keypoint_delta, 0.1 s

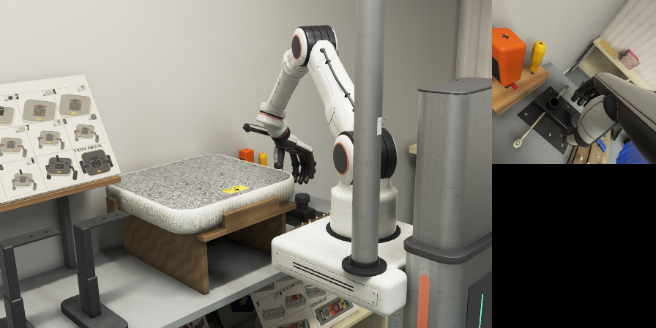R 133 615 1942, -1 100 -2, 61 2 79, 78, tips 21 17 177, 30 116 178, 6 116 178, -18 117 173, -39 120 155. Base. Camera 748, -1 27 96, 100 3 0

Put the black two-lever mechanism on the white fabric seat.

R510540518490501509516497499t500500500r500500500l500500500 B500500500
